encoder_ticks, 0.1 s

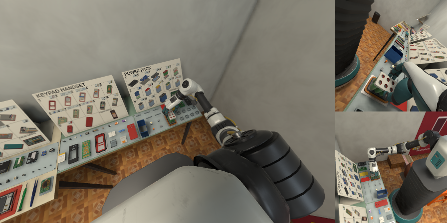R joints 16 33 74 -109 94 89, 418 -260 885, 1 6 -100, 8 99 6, 39, tips 15 20 125, 24 73 125, 6 73 125, -10 43 56, -22 42 51. Torso joints 414. Base. Head -29 54. Camera 58 -40 1506, 50 -28 -82, -48 -88 0
2235,2419,2892,813,3115,3055,39,15,20,125,24,73,125,6,73,125,-10,43,56,-22,42,51,414,0,0,2048,1722,2667

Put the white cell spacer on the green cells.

2238,2413,2901,784,3120,3065,24,16,31,123,23,67,124,6,68,123,-10,43,56,-21,42,51,414,0,0,2048,1724,2668
